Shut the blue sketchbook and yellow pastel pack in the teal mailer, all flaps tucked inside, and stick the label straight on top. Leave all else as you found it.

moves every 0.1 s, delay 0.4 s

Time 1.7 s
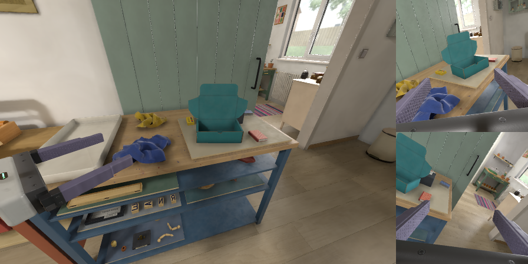C531 R617529322494524597593465514128e626577218 L446553324559510580580504440128e380595219

hold
R500497500 L500497500
R500490500e500490500 L500490500e500491501
R500482500e500482500 L500482500e500482499
R500479500e500479500 L500478500e500478499
R500480500e500480500 L500480500e500479499
R500484500e499483498 L500485500e502483498
R500492500 L500492500e502491498
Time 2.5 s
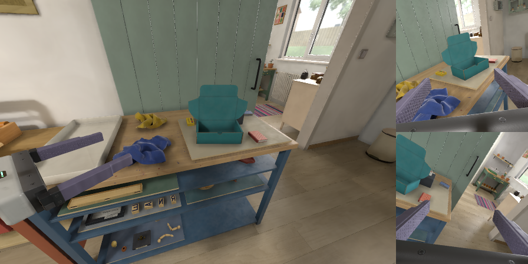C531 R617528322494524597593465514128e627578218 L446552324559510580580504440128e380596220

hold
hold
hold
hold
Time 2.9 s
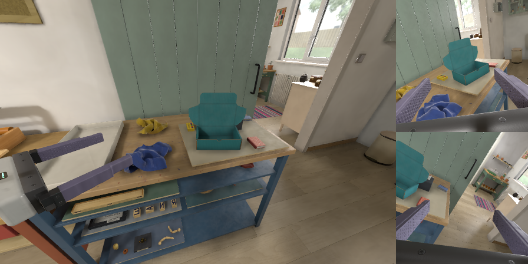C531 R617529322494524597593465514128e626578218 L446553324559510580580504440128e380596220

B502500497
B511500486
B524499469
R501501501 B537498452
L501501502 B546498442
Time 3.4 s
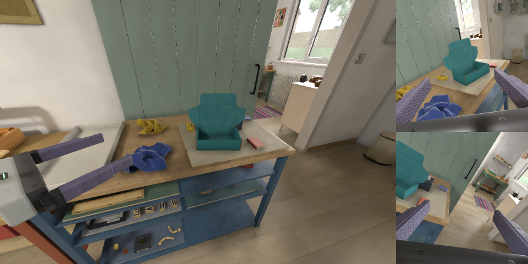C531 R617529322494524597593465514128e626577218 L446553324559510580580504440128e380595219

B549498438
L501500501 B547498440
B539498449
L500499499 B528498463
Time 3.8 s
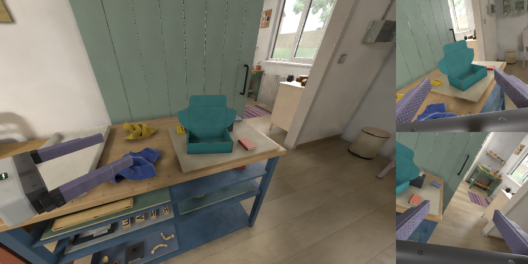C531 R617529321494524597593465514128e626577218 L446553324559510580580504440128e380595220

B514499481
B508500498
R499499499 L498500498 B514500512
B529501522
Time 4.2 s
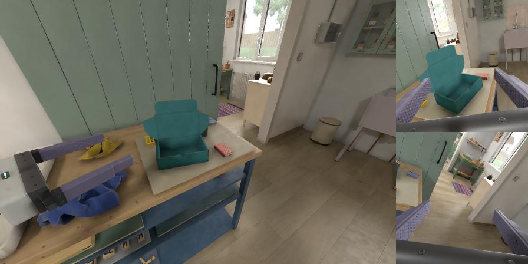C531 R617529321494524597593465514128e626577218 L446553324559511580580504440128e380595219

B543501530
R498501504 L499501502 B553502536
R499500502 B557502539
B556502538
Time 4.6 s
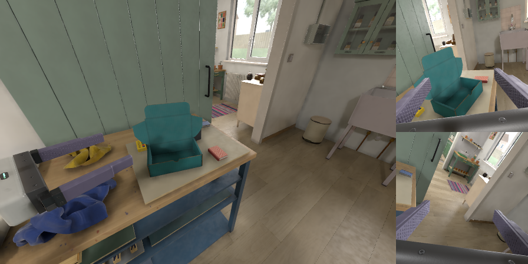C530 R617529321494524597593465514128e626578219 L446553324559510580580504440128e380596220

B551501535
B542501529
B529501520
B513501509
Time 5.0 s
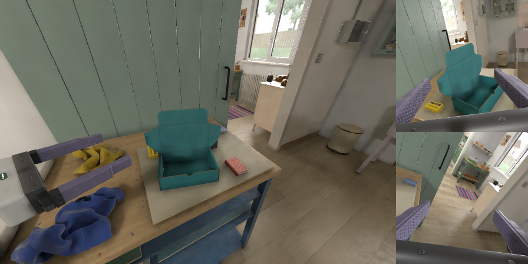C531 R617529322494524597593465514128e626577218 L445553324559510580580504440128e380595219

R501499497 L501498498
hold
R500500499
hold
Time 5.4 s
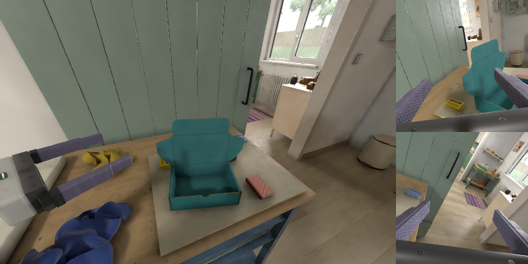C531 R617529322494524597593465514128e626577218 L445553324559511580580503440128e380595219

hold
hold
R502506501501501499485 L501503504499501501479
R503512502503502498500 L502507508498503503500
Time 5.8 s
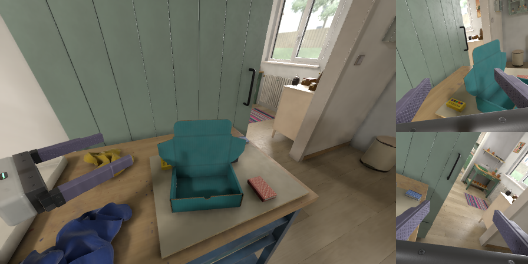C531 R617529322494524597593465514128e626577218 L446553324559510580580504440128e380595219

R500522508504503498500 L503512515496506505500
R496531516503504498500 L504518522494508507500
R491537523501504499500 L506522528493510510500
R487538528500503499500 L506524530493511511500
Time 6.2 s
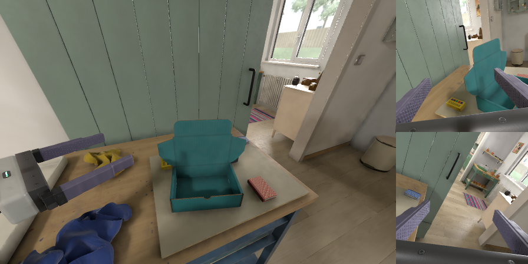C531 R617531322496523597593464513128e626578218 L446554325560512579579504439128e380595220

R485538530499503500500 L505525530492511511500
R484537531497503501500 L505525530492511511500
R482535533496503501500 L505524530492511511500
R481533534496503501500 L505525530492511510500
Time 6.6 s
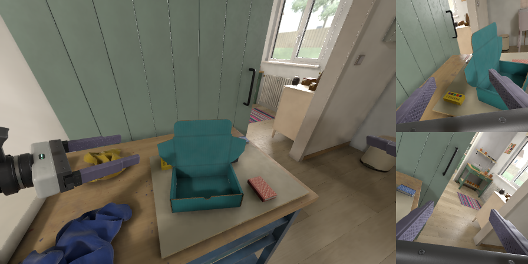C531 R615545330502520598592462506113e620586213 L448562335568527569570507429107e374587231

R480531534495503502500e510492530 L505525530492510511500
R478530535494502503500 L506524530492510511500
R477529536493502504500 L506524530492511511500
R477527537492502504500 L507524529492510511500
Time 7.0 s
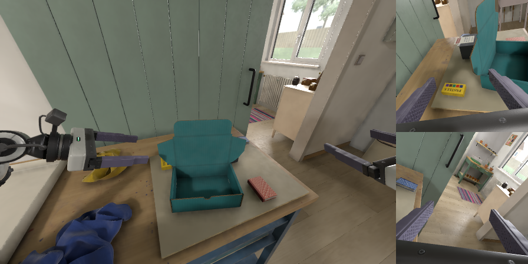C531 R607561344506524597593463503113e620588218 L450573349572546552555508417107e376581251

R476524538491501504500 L509522527493509510500
R475523538490500505500 L510519523494508509500
R474521538490500505500 L508514517496505507500
R472518538489500505500 L505508510498503504500
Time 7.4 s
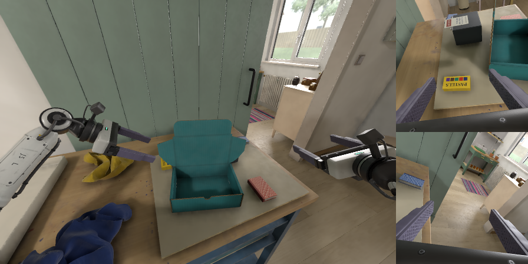C531 R597574360508533594594467503113e623584233 L453584362571562532538504408107e387575272

R470516538488500506500 L501504505
R469515538488499506500
R469514538488499506500
R469512538487499506500
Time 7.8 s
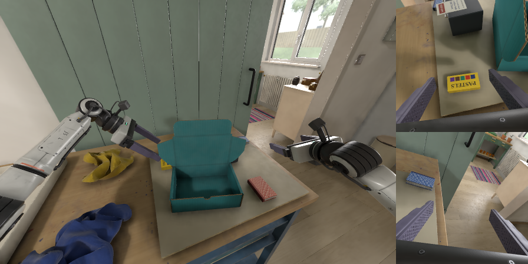C531 R585584376507546588596474506113e617585256 L457591370566572518527500404107e400566287

R468511538486498507500
R468508537486498507500
R469504532486498506500
R472499526487498506500e464458532
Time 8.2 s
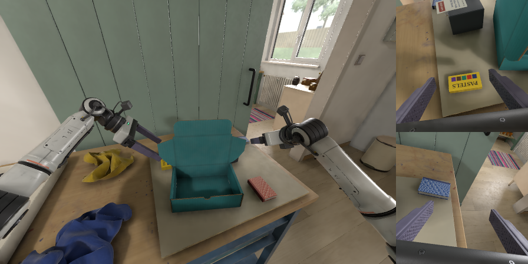C531 R571590393502562578598483511113e602585278 L457592371566573518526500404107e402565288

R481496517491498505500
R490495510495499503500
R495498504
R498499501499500501500
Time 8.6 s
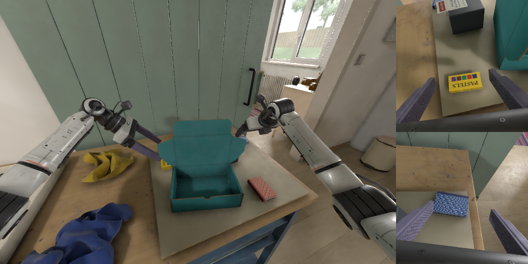C531 R558594408493577564599495516113e584573297 L457592371566573518527500404107e402565288

hold
hold
hold
hold
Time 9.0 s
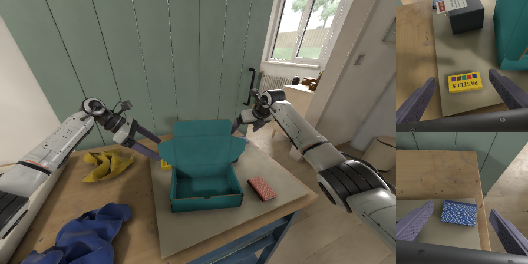C531 R554592412490581558598499518113e575562303 L457592371566573518527500404107e402565288

hold
R500500499
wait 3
R500503501
R499508502
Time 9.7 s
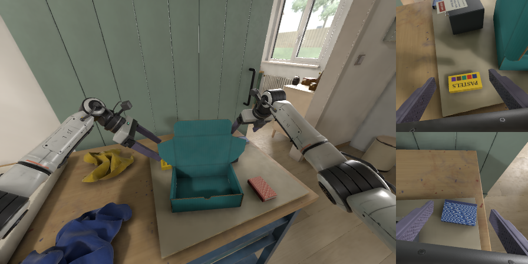C531 R554592412490581558598500518113e575562303 L457592371566573518527500404107e402565288

R498516504
R497522506500501500500
R497525507
R498525508
R499520506
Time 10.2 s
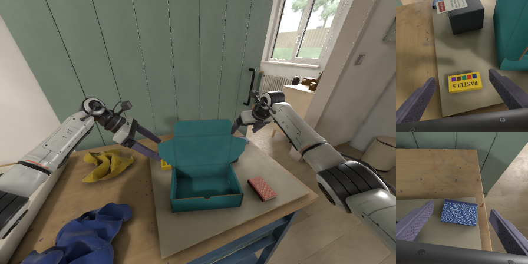C531 R553595413490581558598500518113e575562303 L457592371566573518527500404107e402565288

R499512504
R500506502
R500503501
hold
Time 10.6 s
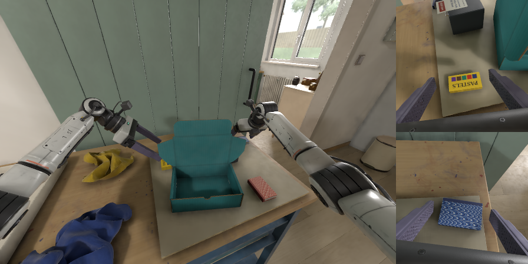C531 R552606416490581557599500517113e571563304 L457592371566573518527500404107e402565288

hold
R500500500500501500472
hold
hold
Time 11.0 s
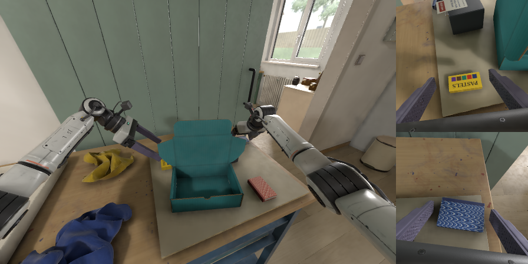C531 R552608416490581558599500517113e570564304 L457592371566573518527500404107e402565288

hold
hold
hold
hold
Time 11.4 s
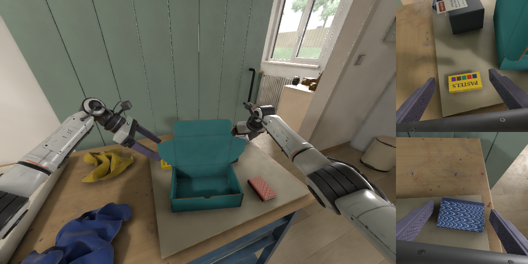C531 R552608417491581558599500516113e570564304 L457592371566573518527500404107e402565288

hold
R500495500
R500488499
R502479490
R504475478
R507478464500499500500
